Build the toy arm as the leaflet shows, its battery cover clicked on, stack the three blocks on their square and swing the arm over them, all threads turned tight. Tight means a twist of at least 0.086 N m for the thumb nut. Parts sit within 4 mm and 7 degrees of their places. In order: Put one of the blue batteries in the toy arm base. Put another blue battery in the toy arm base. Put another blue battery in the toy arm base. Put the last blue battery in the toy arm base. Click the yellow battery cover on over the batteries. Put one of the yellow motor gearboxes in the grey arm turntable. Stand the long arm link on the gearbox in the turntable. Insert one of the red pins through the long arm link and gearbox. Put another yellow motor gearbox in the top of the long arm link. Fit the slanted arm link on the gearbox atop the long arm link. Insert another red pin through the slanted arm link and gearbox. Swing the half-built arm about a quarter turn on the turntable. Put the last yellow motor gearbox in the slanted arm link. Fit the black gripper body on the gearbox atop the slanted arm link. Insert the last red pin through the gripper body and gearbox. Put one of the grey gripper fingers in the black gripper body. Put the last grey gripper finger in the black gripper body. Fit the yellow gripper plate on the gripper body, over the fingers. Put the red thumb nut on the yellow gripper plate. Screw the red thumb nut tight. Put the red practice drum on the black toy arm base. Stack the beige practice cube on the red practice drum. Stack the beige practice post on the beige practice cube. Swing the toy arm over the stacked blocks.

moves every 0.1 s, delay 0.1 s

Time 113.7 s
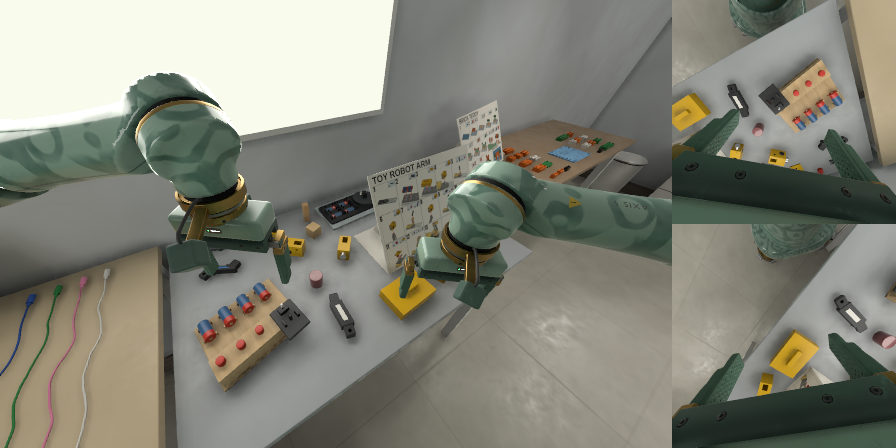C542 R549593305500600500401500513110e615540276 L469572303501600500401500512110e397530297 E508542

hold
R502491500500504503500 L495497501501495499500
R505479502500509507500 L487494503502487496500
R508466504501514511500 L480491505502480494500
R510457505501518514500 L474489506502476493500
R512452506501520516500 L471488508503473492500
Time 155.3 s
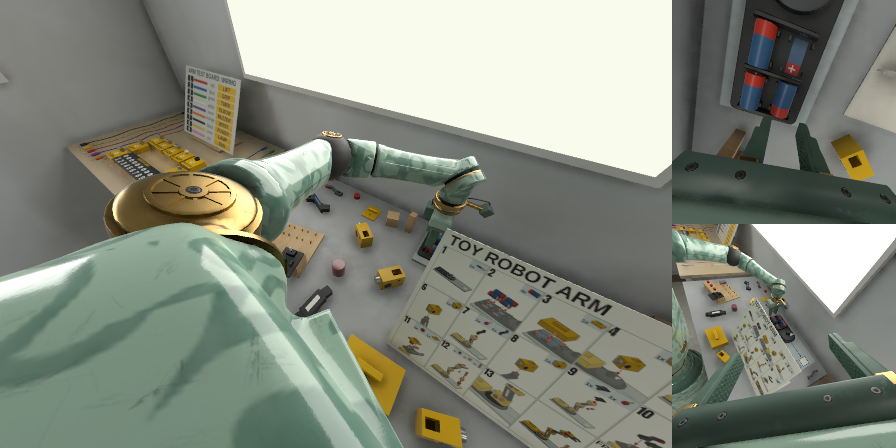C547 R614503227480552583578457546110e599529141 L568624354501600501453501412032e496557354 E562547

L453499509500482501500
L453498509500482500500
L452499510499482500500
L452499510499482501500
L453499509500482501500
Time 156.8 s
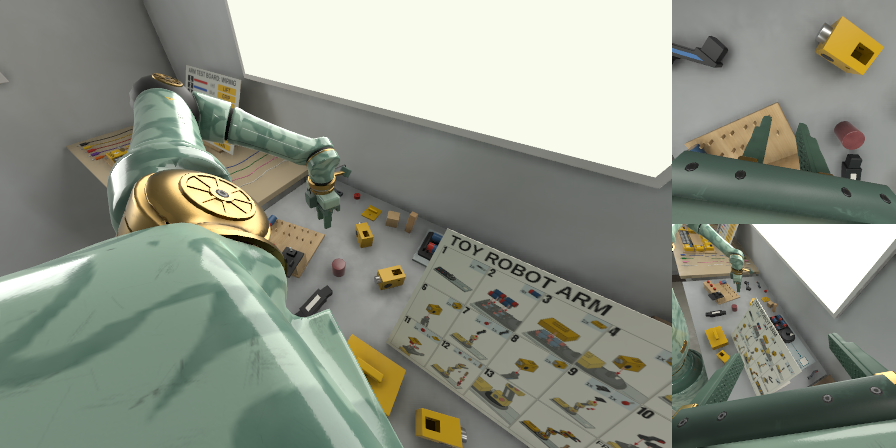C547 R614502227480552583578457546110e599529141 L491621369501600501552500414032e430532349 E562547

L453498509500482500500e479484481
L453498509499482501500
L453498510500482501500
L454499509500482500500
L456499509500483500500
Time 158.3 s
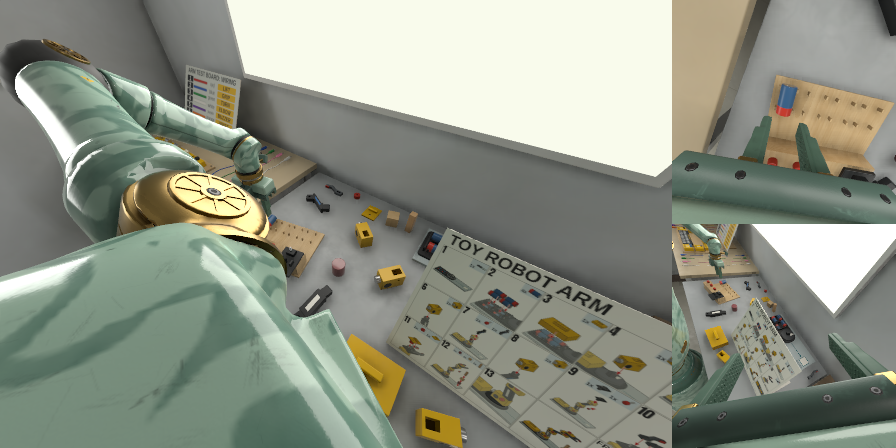C547 R613502227480552583578457546110e599529142 L445623380500600501592500461038e414521332 E562547

L503525508
L502521505
L501517503
L500515501
L500513500
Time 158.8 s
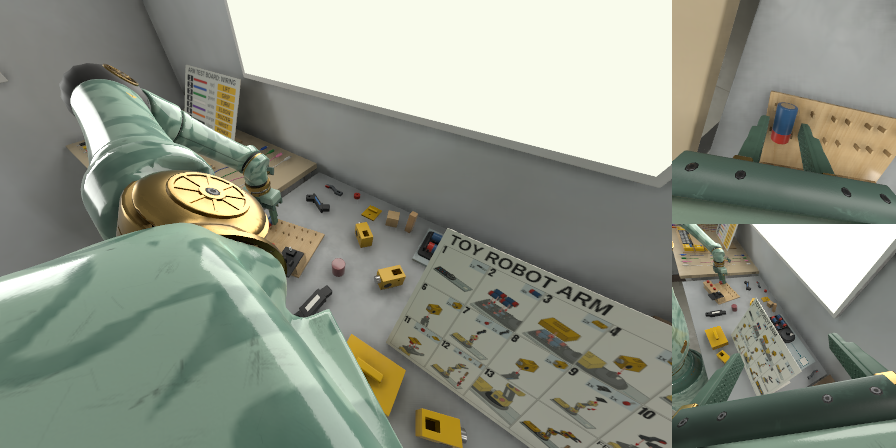C547 R613502227480552583578457546110e599529142 L446635383500600500592500461038e419528339 E562547

L500507500
hold
hold
hold
hold
L500500500500500500461
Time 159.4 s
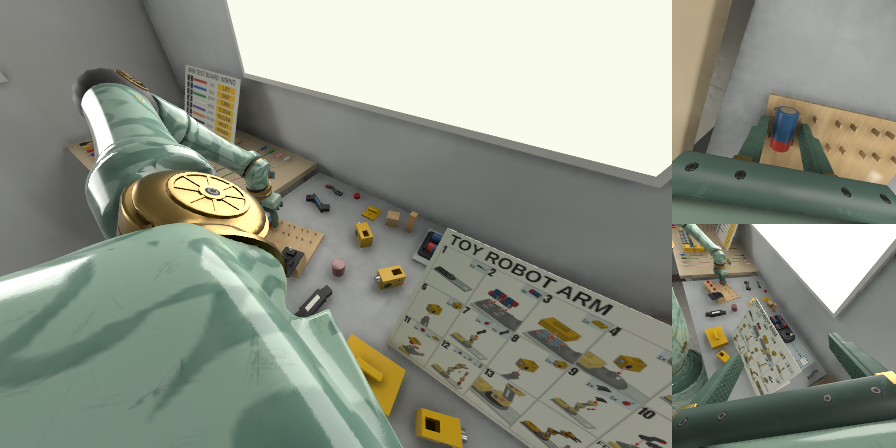C547 R613502227480552583578457546110e599529142 L446638383500600501592500461038e420529341 E562547

hold
hold
hold
L500493500
L501483499
L506474497500502500500e490489489
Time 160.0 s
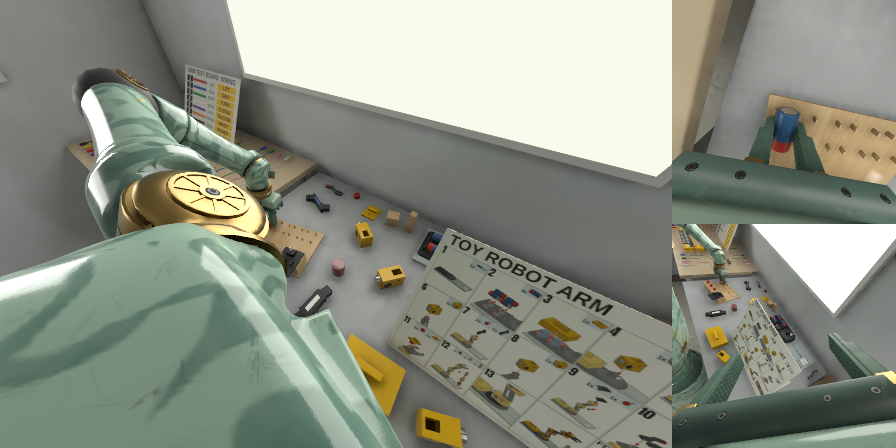C547 R613502227480552583578457546110e599529141 L446637383500600501592500461024e420529340 E562547

L516471495500507500500e492491491
L527470493500513500500
L535469491499516499500
L540470489499517499500
L544475488500517500500
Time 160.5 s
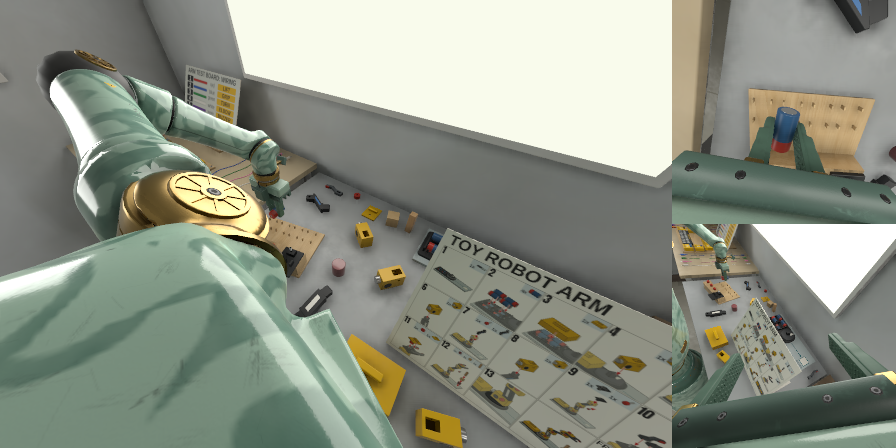C547 R613502227480552583578457546110e599529141 L457621380501600501584500446024e417523337 E562547

L546482487500518500500
L547489487499518500500
L549494487499518500500
L551497486500518499500
L551499486500517499500
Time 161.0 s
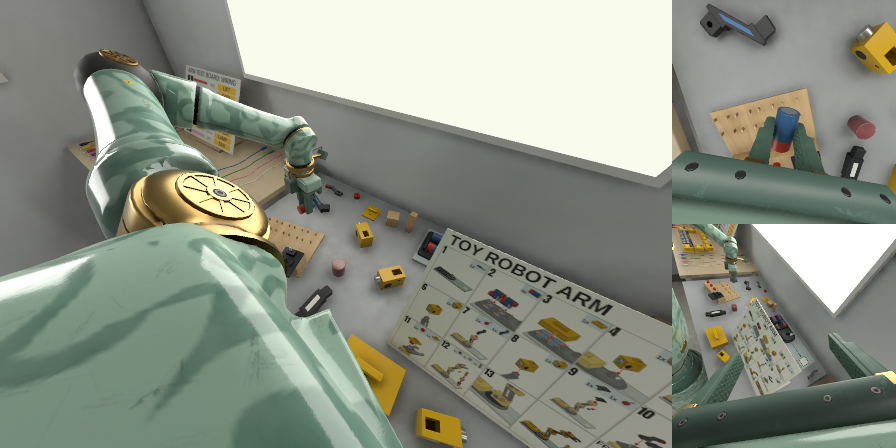C547 R613502227480552583578457546110e599529141 L483612373500600500561500420024e425526344 E562547

L550500486500517500500
L551500486500518500500
L552500486500518499500
L551499487500517499500
L551499486500517500500e544526512
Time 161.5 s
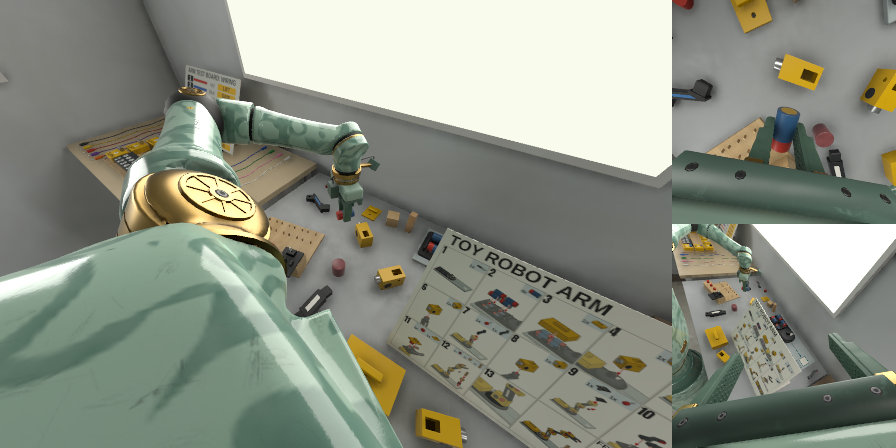C547 R613502227480553583578457546110e599529141 L512612365501600500530500405024e442541354 E562547

L551500486500517500500
L552499486500518499500
L551500486500518499500
L551499486501517499500
L550500486501517499500
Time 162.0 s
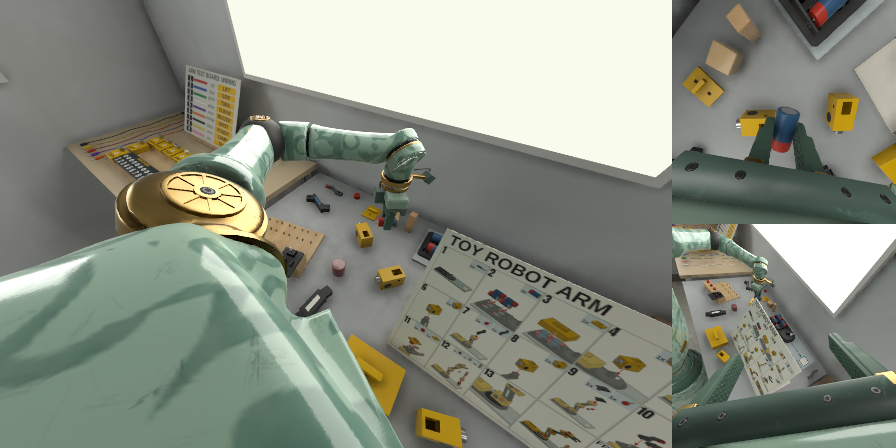C547 R614502227480553583578457546110e599529141 L540612358501600499497499400024e468553359 E562547

L548503487500518499500
L548507487500518500500
L547511487500517499500
L546516488500516499500
L543520489500516499500
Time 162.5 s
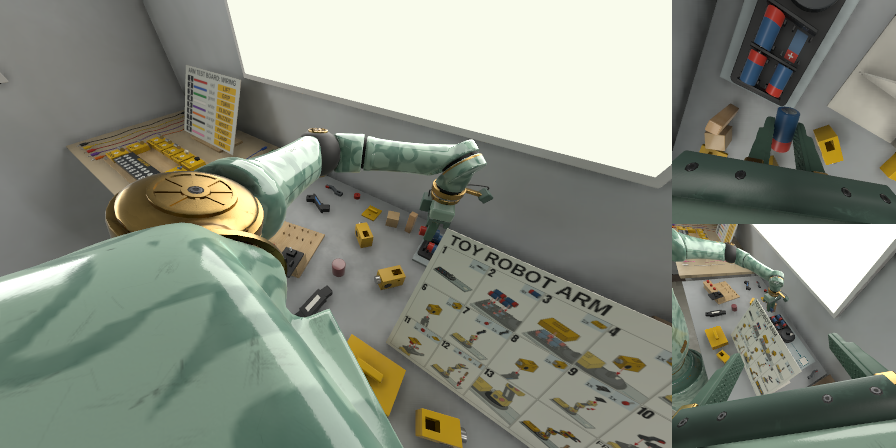C547 R614502227480553583578457546110e599529141 L568616351500600499464499407024e495557354 E562547

L536520490501514499500
L526516493501510499500
L515510496500506499500
L506504499500503499500
hold
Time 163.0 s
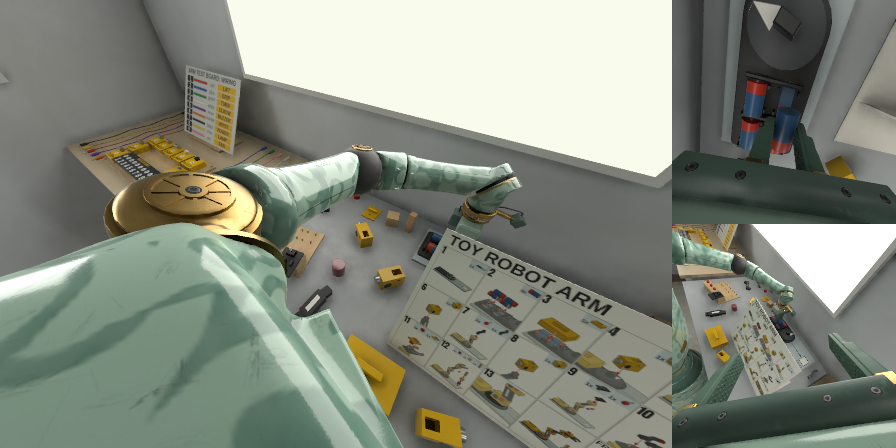C547 R614502227480552583578457546110e599529142 L585624346500600499444499417024e514560344 E562547

hold
hold
L504506495
L509512492
L507514494
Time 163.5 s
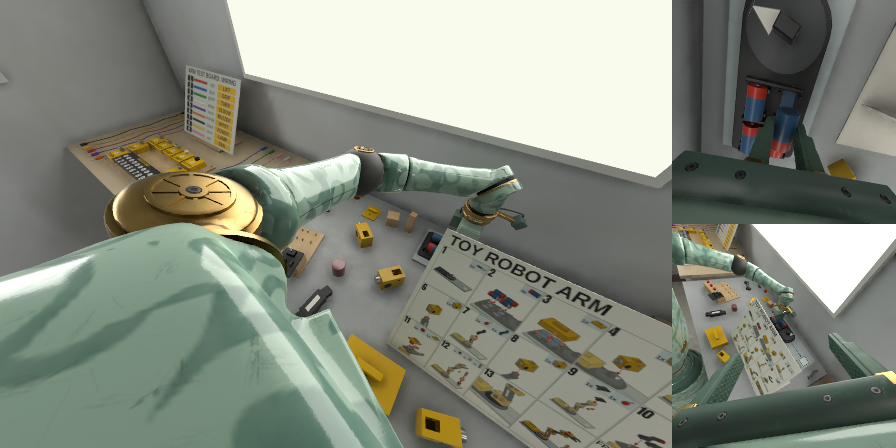C547 R614502227480552583578457546110e599529141 L586625346500600499443500418024e515561343 E562547

L502511498
L499510500
L499509500
L500509500
L500508500
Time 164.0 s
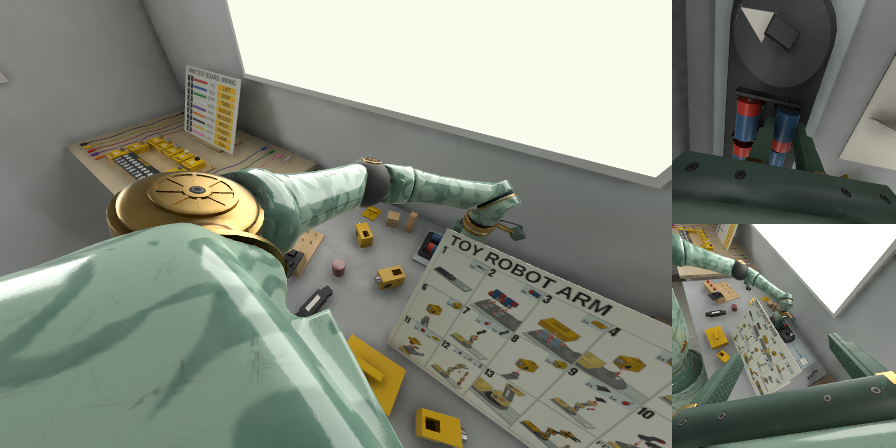C547 R614502227480552583578457546110e599529141 L588633344500600499443499418024e517565340 E562547

L499505500
hold
hold
L499503500500500500510
L499503500500500500508
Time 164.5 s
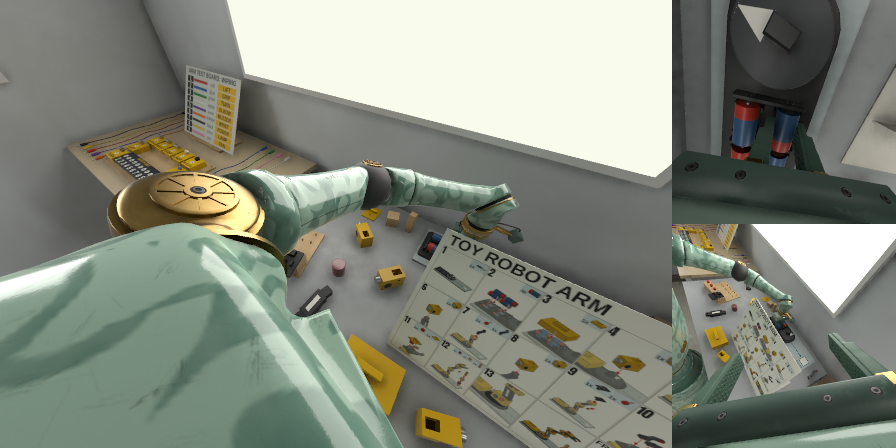C547 R614502227480552583578457546110e599529142 L589635344500600499443500418024e518565339 E562547

hold
hold
hold
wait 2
L499486500
L499473500
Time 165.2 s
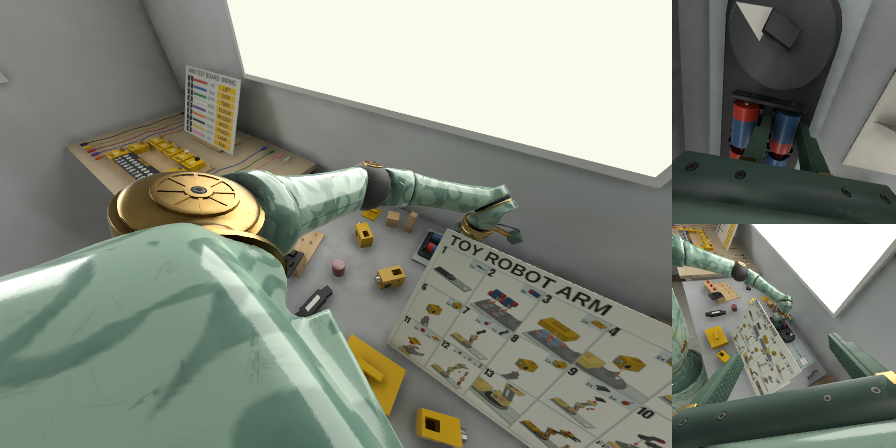C547 R614502227480552583578457546110e599529141 L588635344500600500443500418032e517566339 E562547

L499465499500503500500
L498462497500508501500
L496455495500514502500
L494450493500519502500
L493447492500522503500
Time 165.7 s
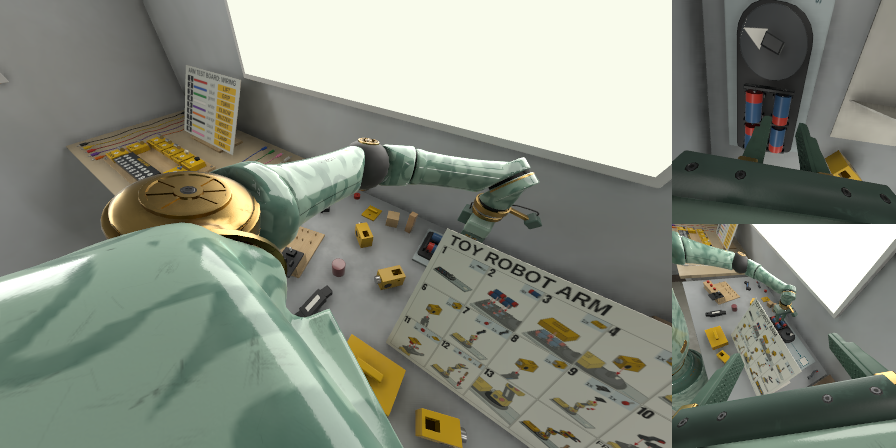C547 R614502227480552583578457546110e599529141 L587616343499600500434500425032e515555344 E562547

L493447493500522504500e501469504
L493447493499522503500
L493447493499522503500
L493448493500522504500
L493447492500522504500
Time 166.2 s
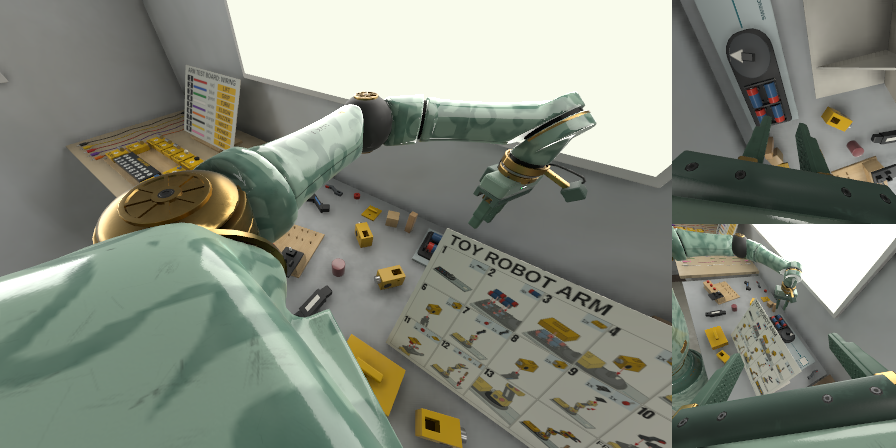C547 R613502227480552583578457546110e599529141 L584587339495600501409496458032e515537347 E562547

L493446492500522503500
L493447492500522503500
L490450488500523503500
L485453482499525504500
L478463474499526505500
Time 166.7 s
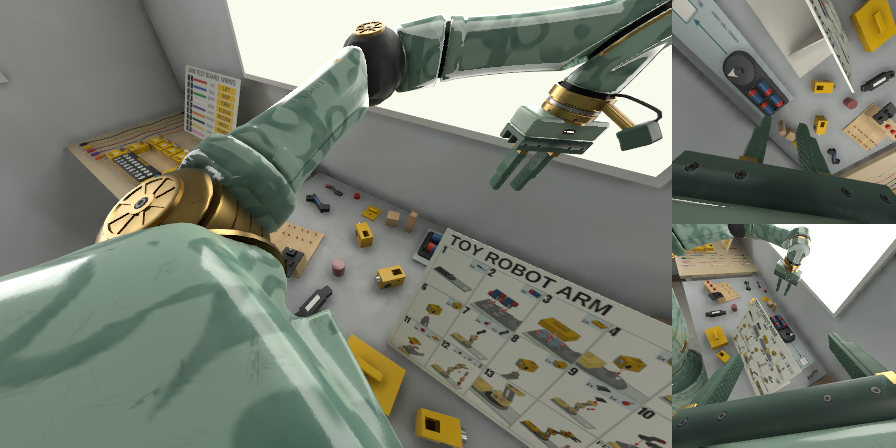C547 R613502227480552583578457546110e599529141 L579559334491599505400491499032e514516344 E562547

L473473466498526505500e489481498
L469485462497525505500e491490501
L467494460497523505500e492496503
L466498459498522504500
L466499458498521505500
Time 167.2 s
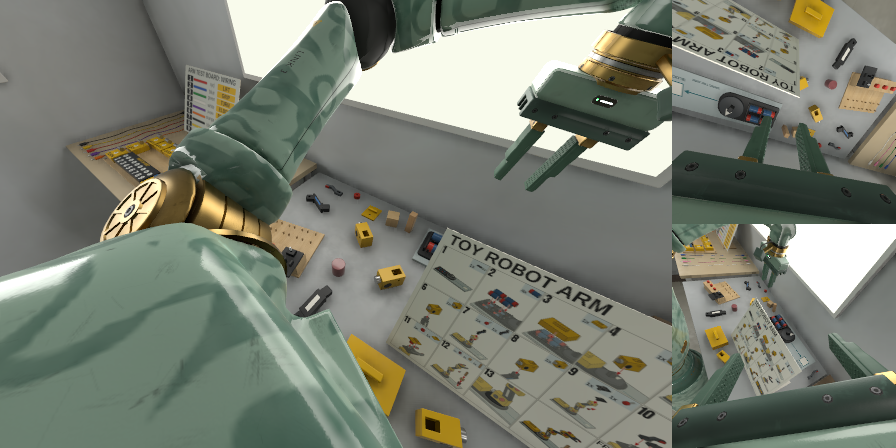C547 R613502227480552583578457546110e599529142 L565547315486599507412484545032e509507343 E562547

L466500458497521505500
L466500458497522505500
L466503458497522505500
L468507459497523505500
L471518463496524506500e521515493
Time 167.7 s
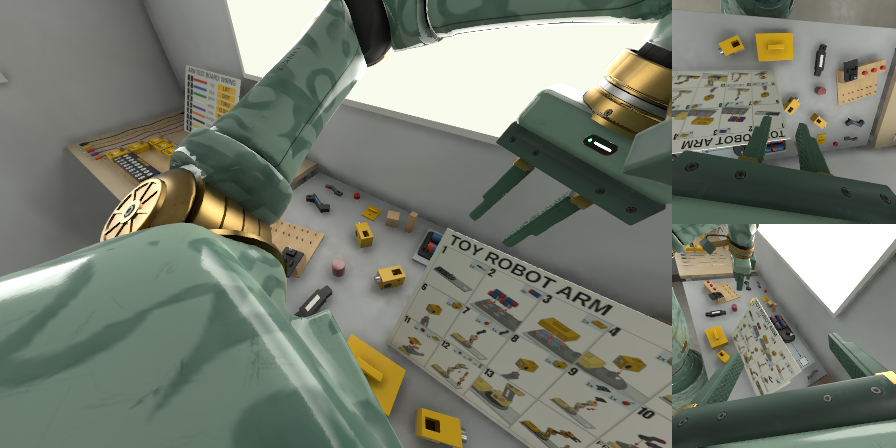C547 R613502227480552583578457546110e599529142 L546547293482598511440480577032e511506341 E562547

L474530468495525506500e525525493
L480540477495525506500e523531495
L486547484495523506500
L489550488494522506500
L491550490495521506500
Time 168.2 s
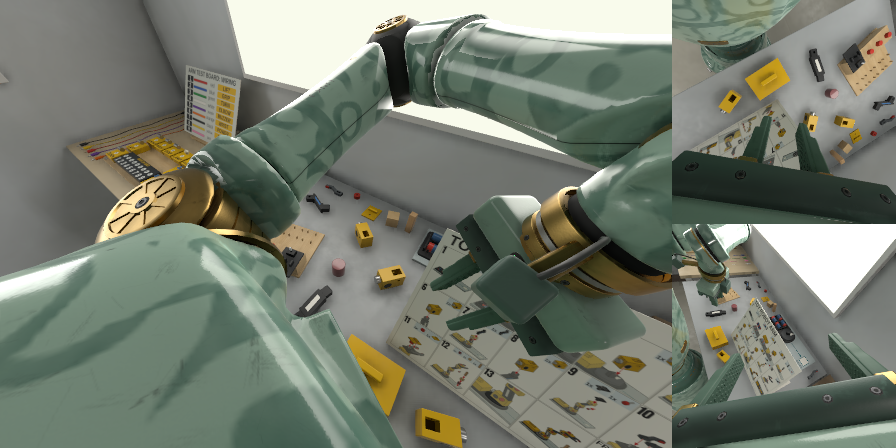C547 R613502227480552583578457546110e599529142 L534565278477596514484482597032e523518338 E562547

L492551491495521506500
L493551491495520505500
L493550491495520505500e511532492
L492550492495521505500e510532490
L492548492496520504500e509528489
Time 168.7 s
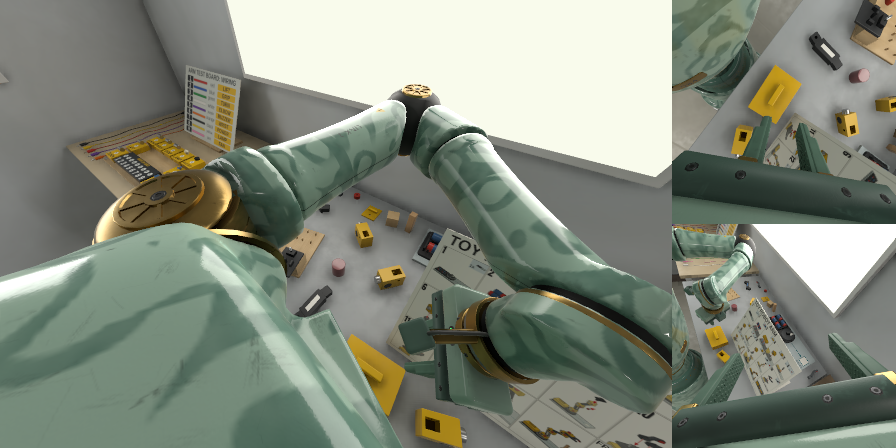C547 R613502227480552583578457546110e599529142 L530594273472595516525491596032e530535334 E562547

L493544493496518504500e508524488
L495535494497514503500e506519491
L497525496497510502500
L498512498498506501500
hold
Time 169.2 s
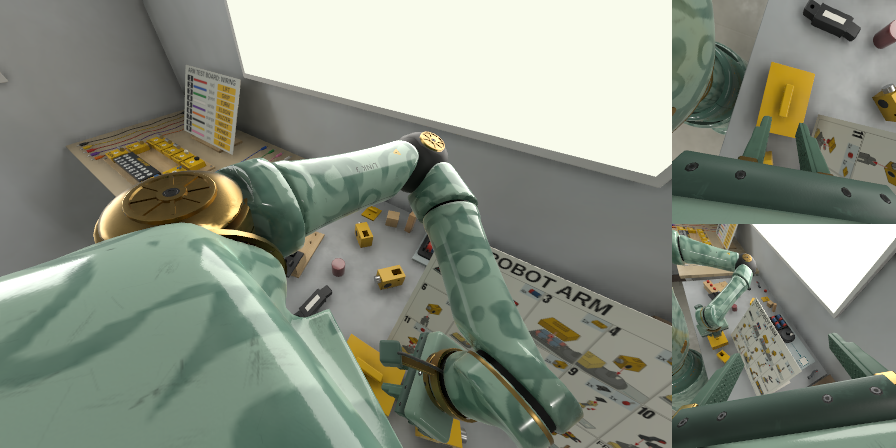C547 R613502227480552583578457546110e599529142 L527614270470593519552499586032e534547328 E562547

hold
hold
L500499500500499499507
hold
L499500500500500500500
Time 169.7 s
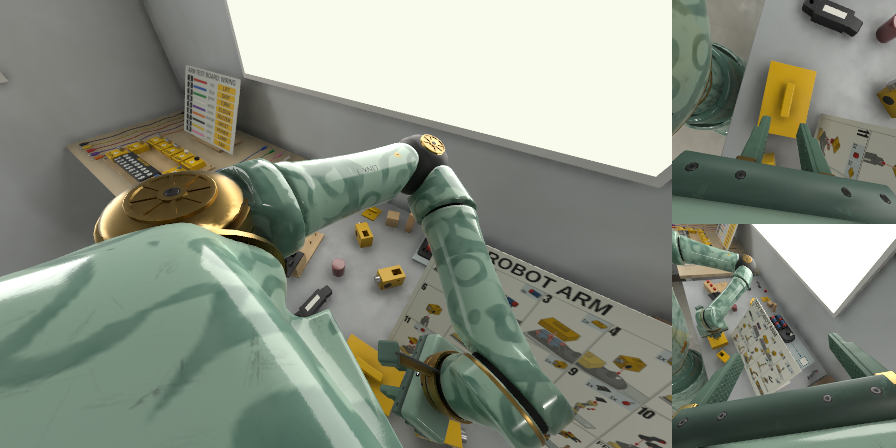C547 R613502227480552583578457546110e599529142 L527616269471594519554500584039e534547328 E562547

hold
L499501500
L495508504
L490517508500499499500
L487520509
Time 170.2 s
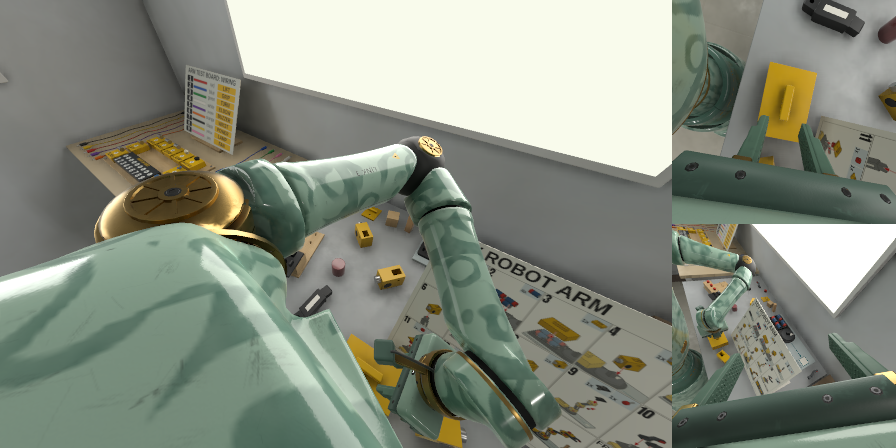C547 R613502227480552583578457546110e599529142 L526619271471594519554500584039e533548329 E562547

L487520509500500499500
L490519507500500499500
L493516505
L495513503
L496511502e495510502
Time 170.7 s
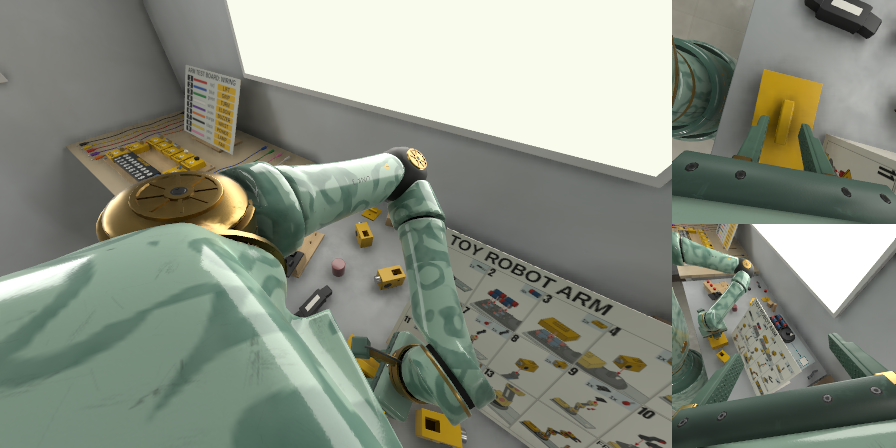C547 R613502227480552583578457546110e599529142 L520629274472594519554499584039e529554332 E562547

L497507502
hold
hold
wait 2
L500500499500500500460
hold
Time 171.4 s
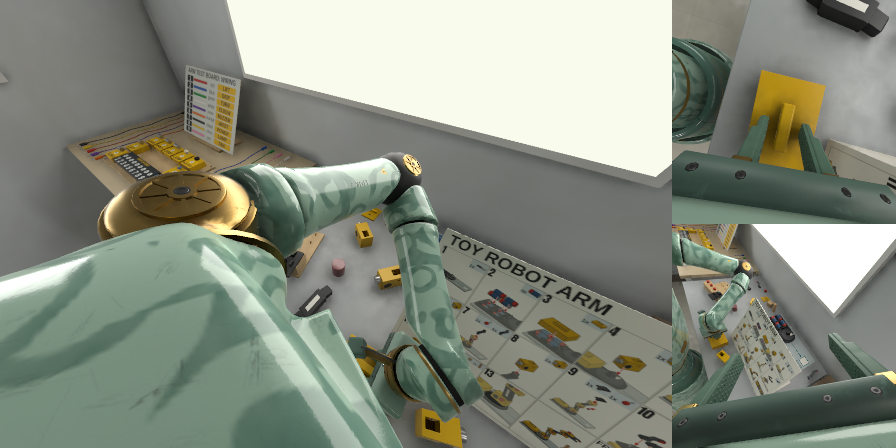C547 R613502227480552583578457546110e599529142 L520632275472594519554499584039e528557333 E562547

L499499500
hold
L500497500
L500488500
L501476501500499499500
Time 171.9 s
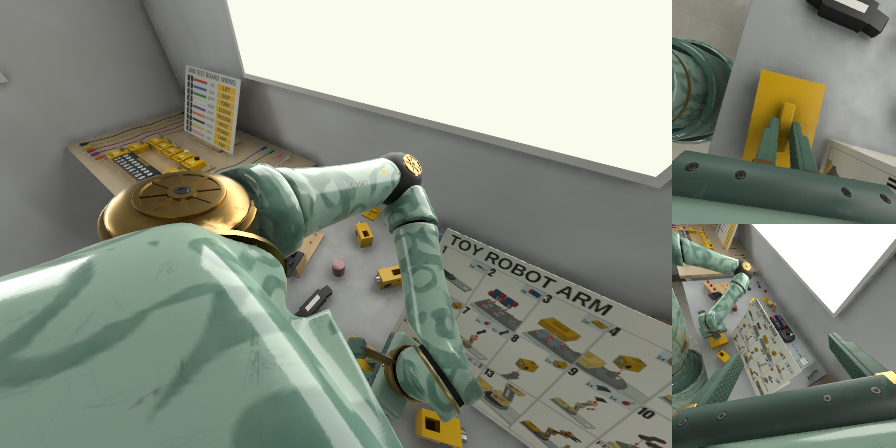C547 R613502227480552583578457546110e599529141 L520632275472594519554499584015e528557333 E562547

L502465503501492498500
L503458504501485496500
L505453506501482495500e487478517
L506448507502479495500e485476517
L506446508502478495500e485473514
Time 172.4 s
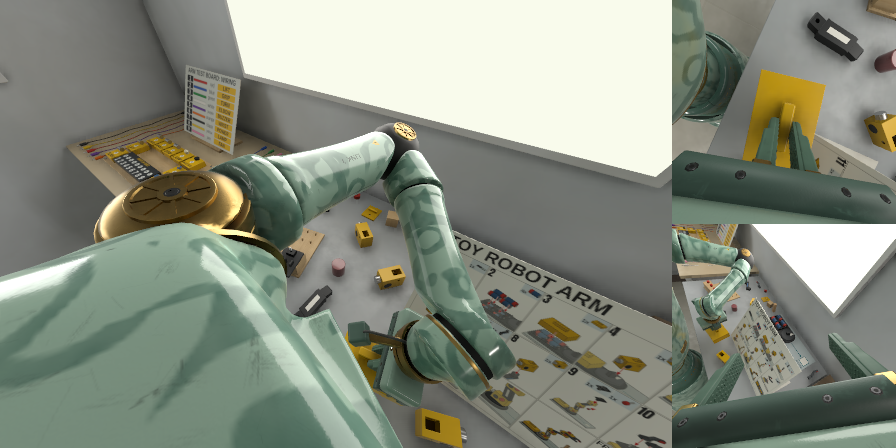C547 R613502227480552583578457546110e599529142 L521612277475596514537496593015e525546339 E562547

L506446508502478494500e484472514
L505448507502479494500e485473512
L506447507502479495500e486472508
L507446508502479495500e486472506
L507446508502478494500
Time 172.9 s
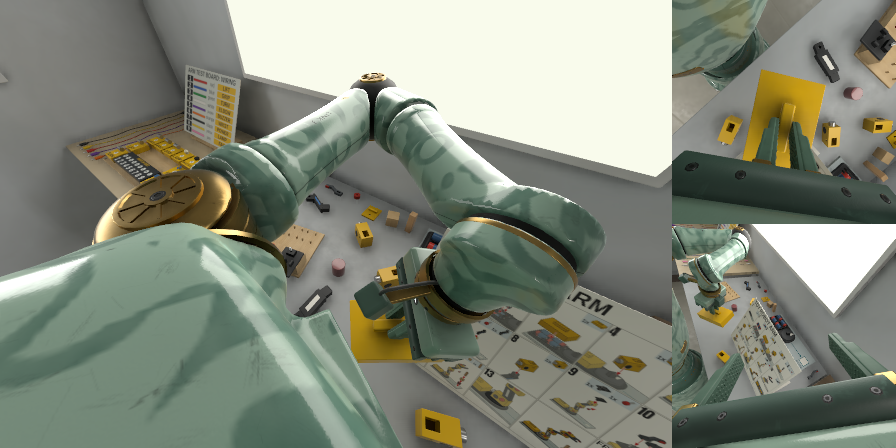C547 R613502227480552583578457546110e599529141 L525582281481598508496491600015e516531346 E562547

L507446508502478494500
L507447509502478495500
L512450515502476494500
L518456523502474493500
L524468533500473495500
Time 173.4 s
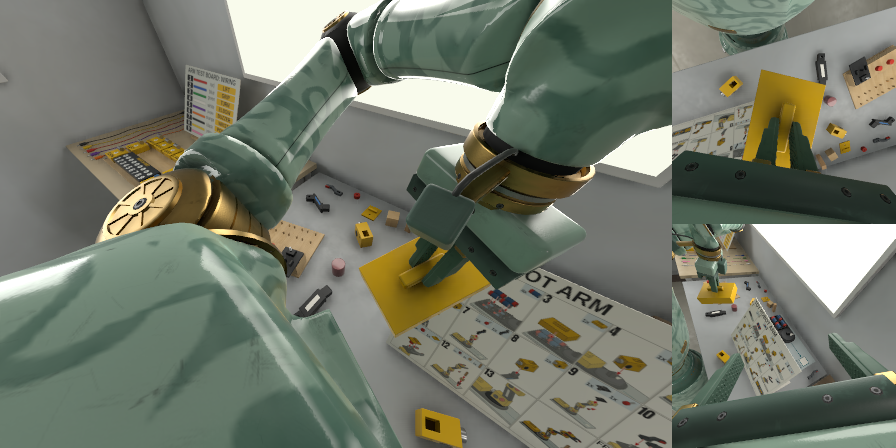C547 R613502227480552583578457546110e599529142 L529553287490599505454491589015e506514348 E562547

L528481539498474496500
L531491543498476496500
L532497545498477496500
L532499545498478496500
L532500545498478496500
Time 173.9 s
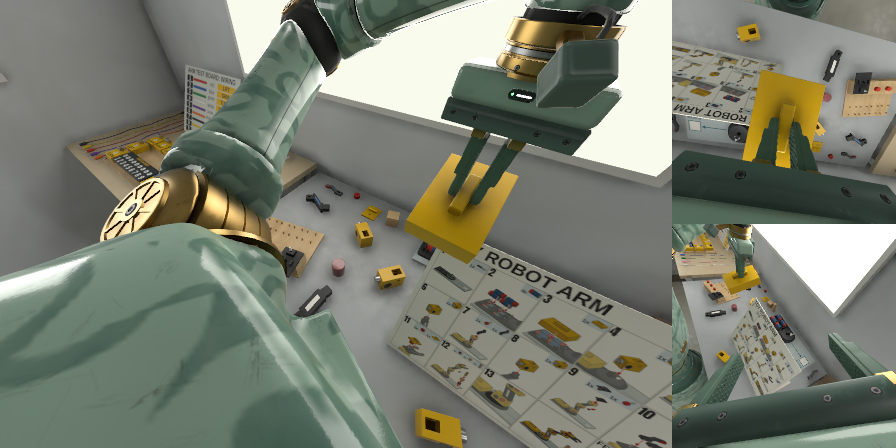C547 R613502227480552583578457546110e599529142 L544543308497600498419499558015e494512352 E562547

L532501546498478496500
L532502546499478496500
L532506545499476496500
L531512543498475496500e510515502
L527525537496474496500
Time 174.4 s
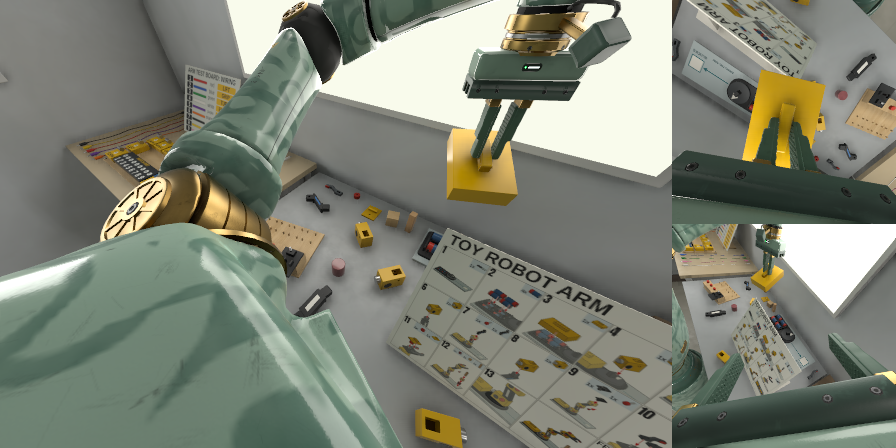C547 R613502227480552583578457546110e599529142 L562544332505600494402506519015e493514353 E562547

L522538530495474497500
L516547521494475498500
L510551513494477499500
L507554510493478499500
L507554509493478498500
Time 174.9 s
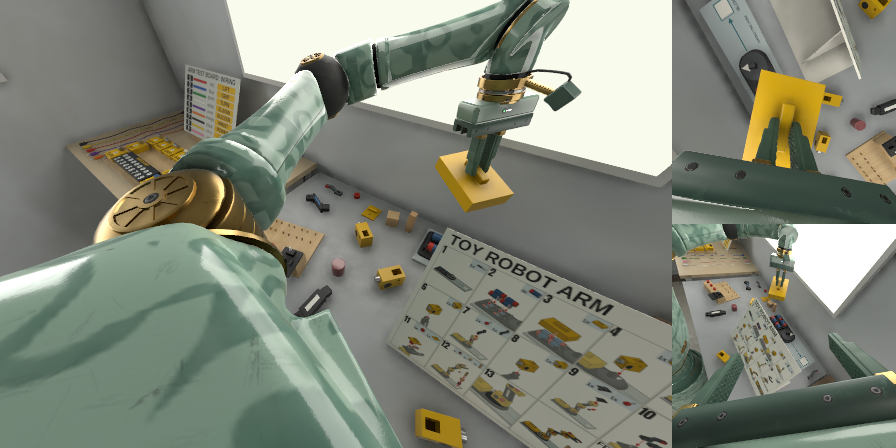C547 R613502227480552583578457546110e599529142 L573564347513598487405509472015e496530356 E562547

L507554509494478499500
L507554509494479499500
L507555508493478499500
L506554505493478499500
L503549498494479499500
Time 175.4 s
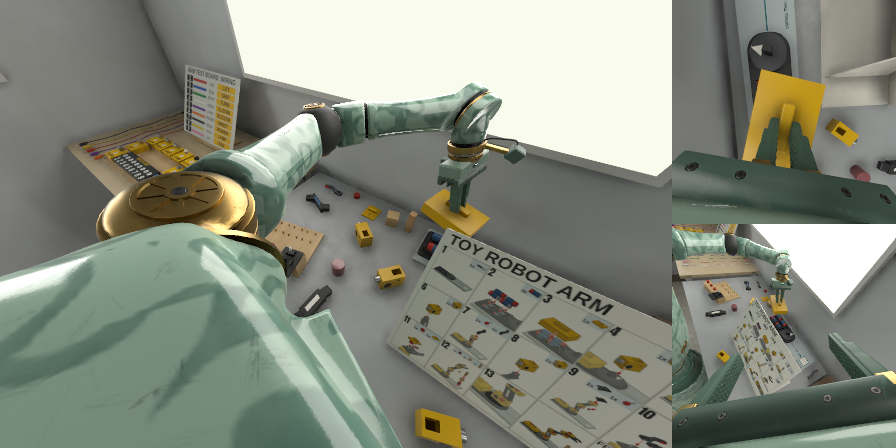C547 R613502227480552583578457546110e599529142 L576591351520596482421505438015e493548357 E562547

L500543489495482499500
L495530475497489499500
L491516465
L490507467e491510498
L492503474
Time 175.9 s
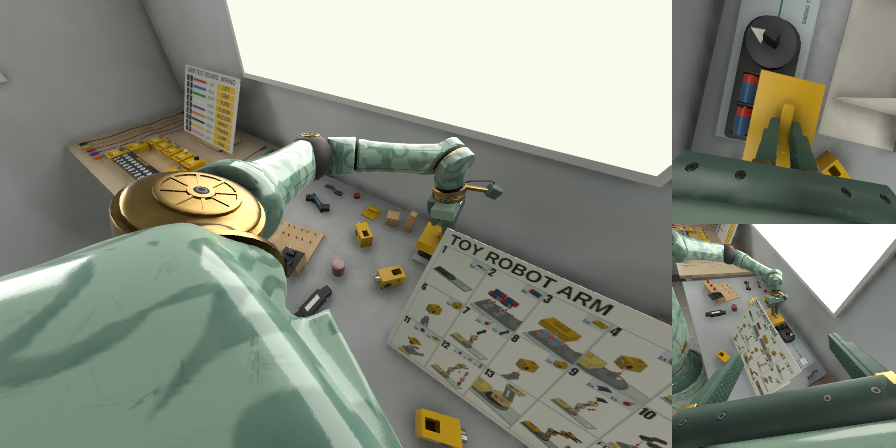C547 R613502227480552583578457546110e599529142 L576613343527594481443499418015e489560355 E562547

L496501486
hold
L500499499
hold
hold
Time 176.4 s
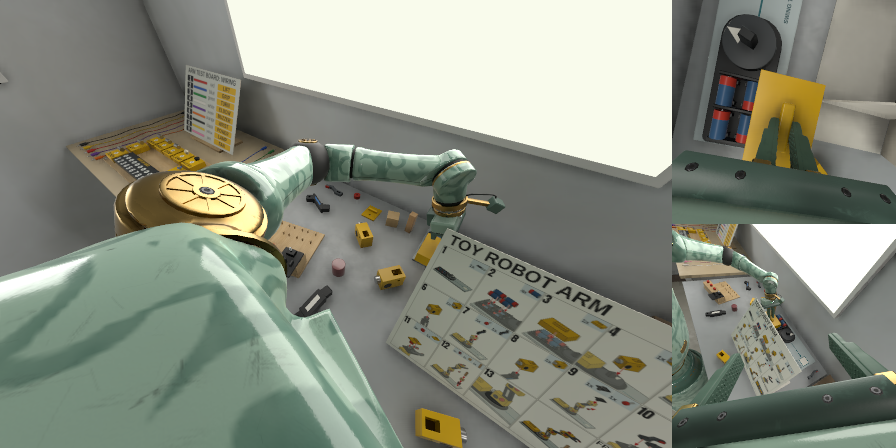C547 R613502227480552583578457546110e599529141 L574615336527594480443499418015e488562355 E562547

hold
L507500511
L515501522500500499500
L519501527
L521501528501500498500
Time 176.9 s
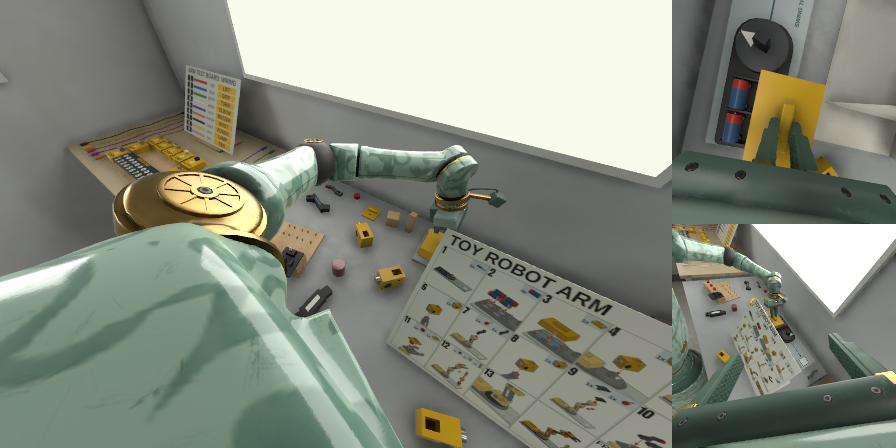C547 R613502227480552583578457546110e599529141 L579615342527594480443499418015e490562354 E562547

L518503525
L514505520
L507508512500500499500
L502510504
L500510500
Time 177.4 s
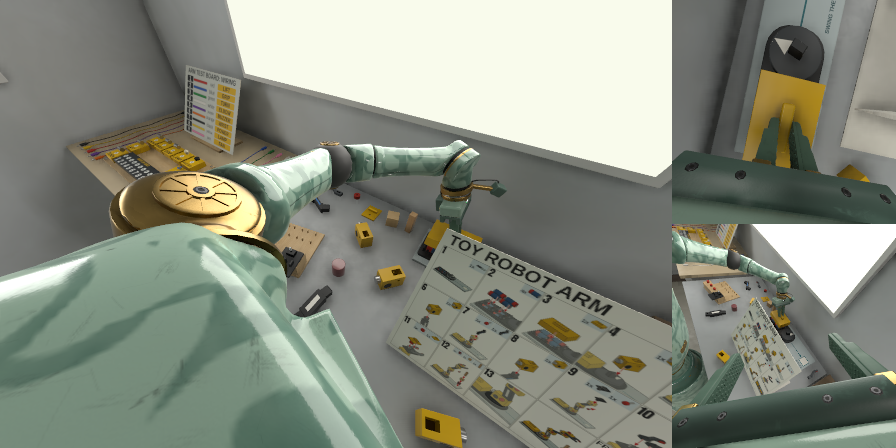C547 R613502227480552583578457546110e599529141 L586618353529594480443500418015e499562351 E562547

L499510499
L499509500
L500508500
L500505499
hold
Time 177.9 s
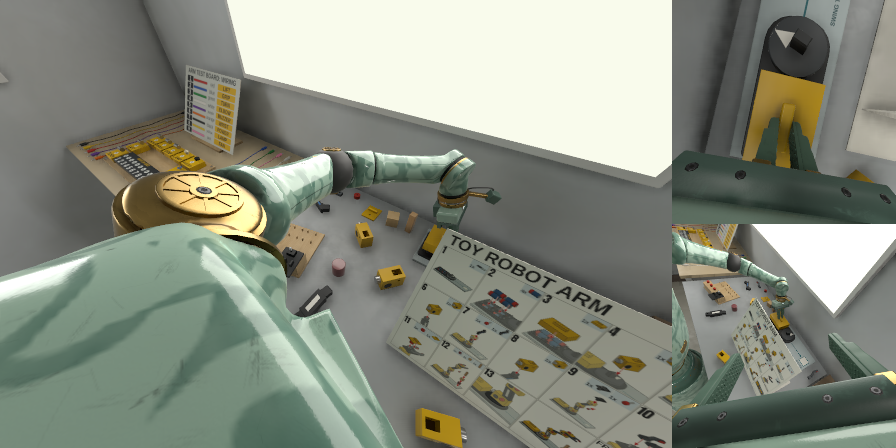C547 R613502227480552583578457546110e599529142 L586624353529594480443500418015e500564350 E562547

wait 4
L500498500
hold
hold
hold
L500503500
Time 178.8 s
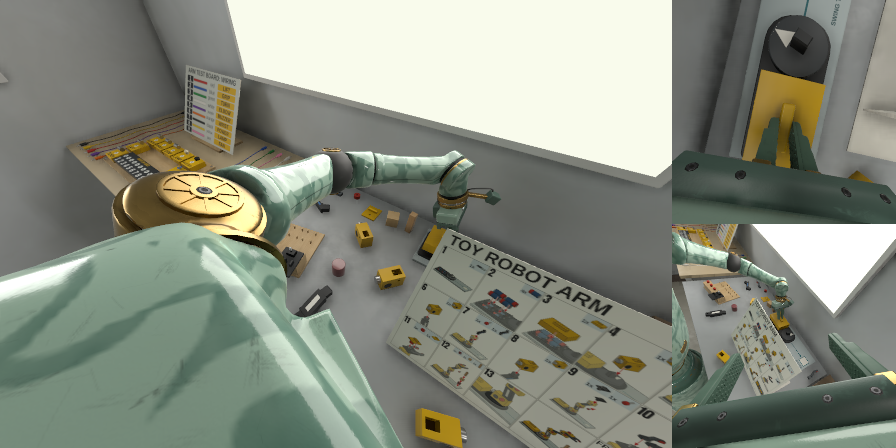C547 R613502227480552583578457546110e599529141 L586624352529594480443500418015e500565350 E562547

L500508500
L500510500
L500508500
L500507500
hold
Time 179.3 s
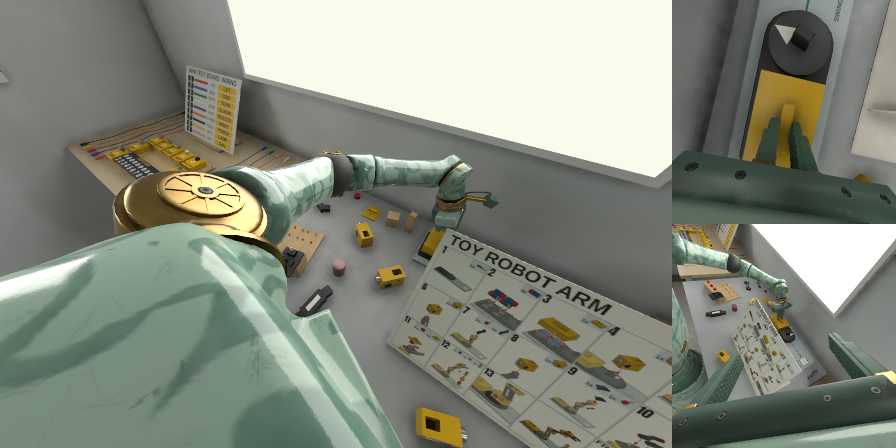C547 R614502227480552583578457546110e599529142 L587626353529594480443500418015e500566350 E562547

hold
L500500500
L500496500
L500495500
hold
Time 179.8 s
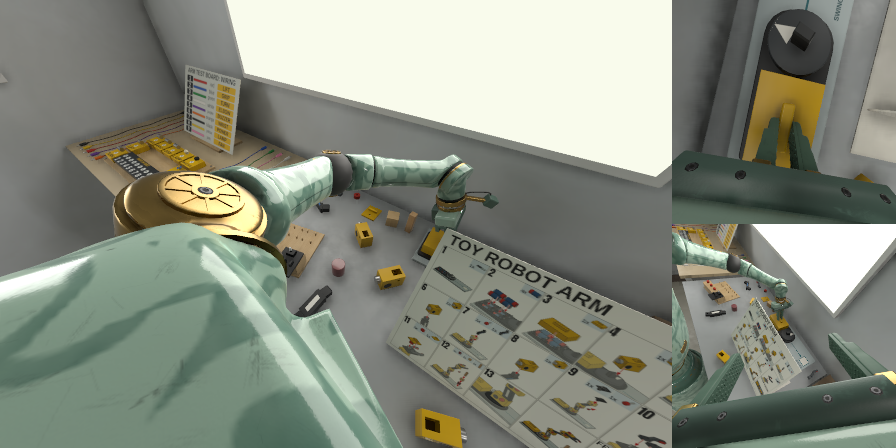C547 R613502227480552583578457546110e599529141 L586626352529594480443500418015e499566350 E562547

hold
hold
L500495500500501500517
hold
L499496500500500500500
hold
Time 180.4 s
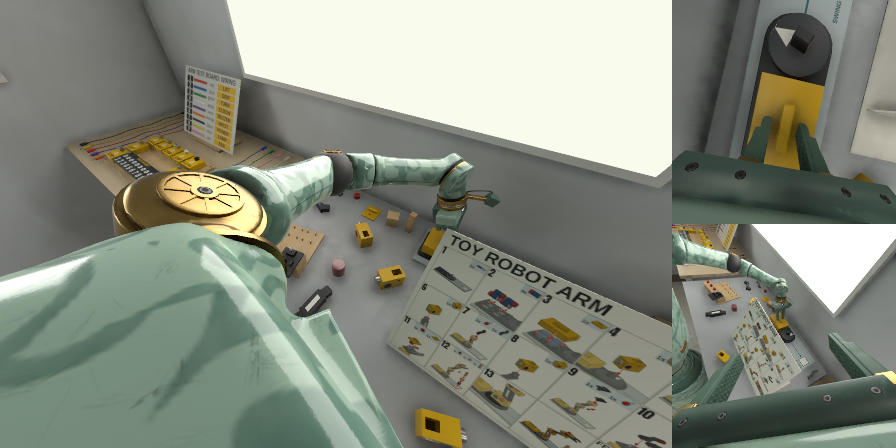C547 R613502227480552583578457546110e599529141 L586625352529594480443501418032e500565350 E562547

hold
hold
hold
hold
L496489502500500500532
L490479505500501500500
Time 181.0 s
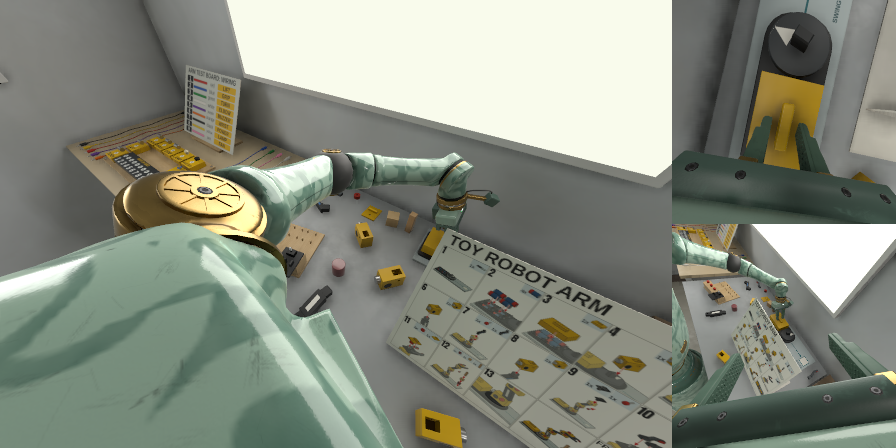C547 R613502227480552583578457546110e599529141 L586625353529594480443500418032e500565350 E562547

L479480510500505500500
L469489514499509500500
L461497516499512500500
L455502518499515500500
L454504519499516500500
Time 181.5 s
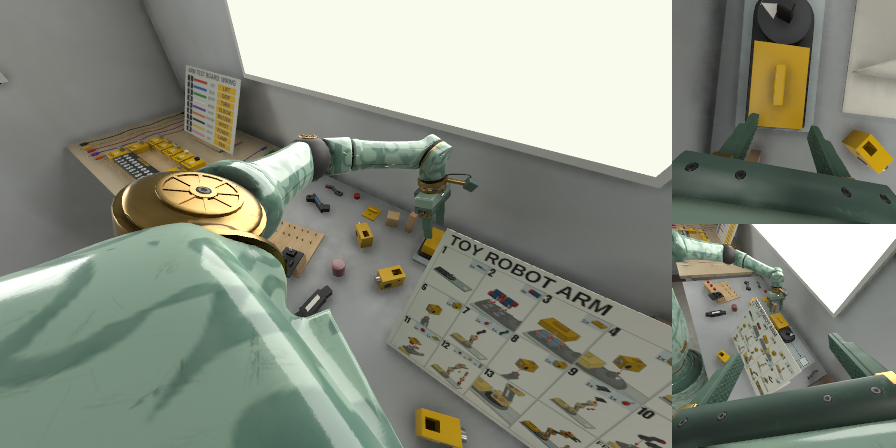C547 R613502227480552583578457546110e599529141 L573618359527594477433500425064e488560355 E562547

L454504519499515500500
L453504519498515500500
L453504519498515500500
L453504520499515500500
L454504519499515500500
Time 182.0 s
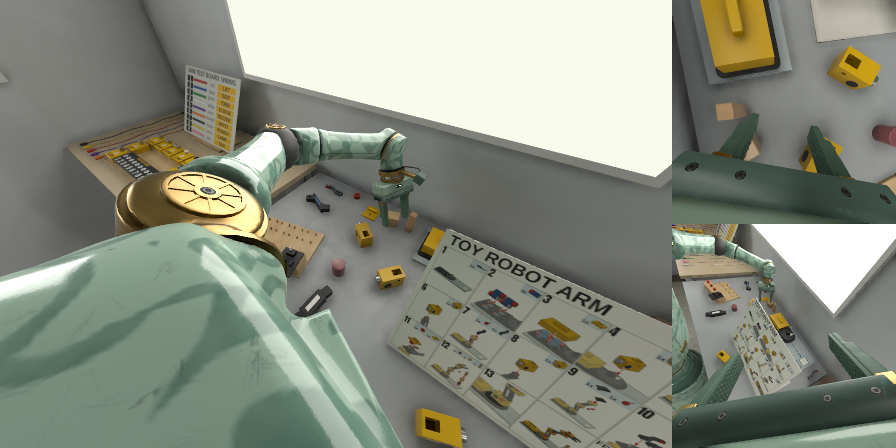C547 R613502227480552583578457546110e599529141 L545620370518593468413500450064e472556358 E562547

L455504518499515500500
L458503517499514500500
L468502513500511500500
L478501509500507501500
L488501505500504501500
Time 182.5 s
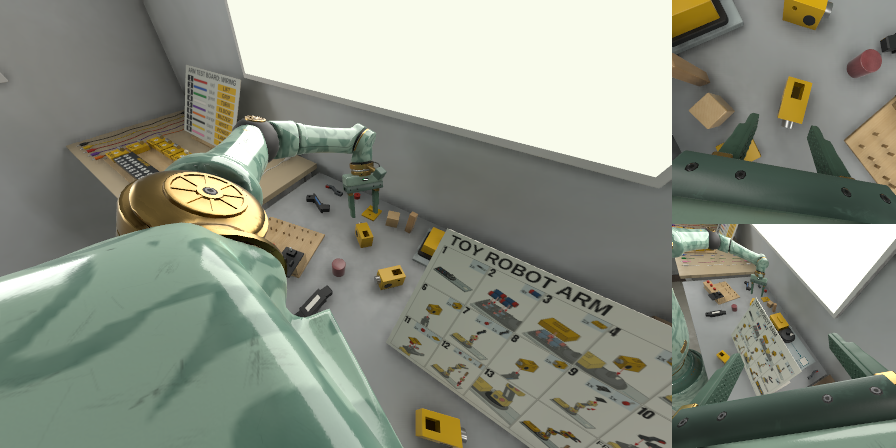C547 R613502227480552583578457546110e599529141 L524622379511592463404500473064e462553358 E562547

hold
hold
hold
L502507492
L504515485
L504519483500501499500
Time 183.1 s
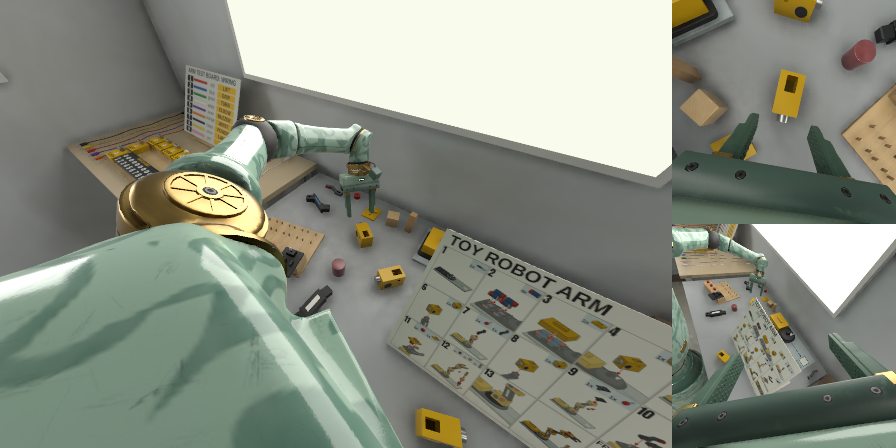C547 R613502227480552583578457546110e599529141 L522624378509592463403500475064e461553358 E562547

L504519483
L502516487
L501514491
L501513493
L501512494
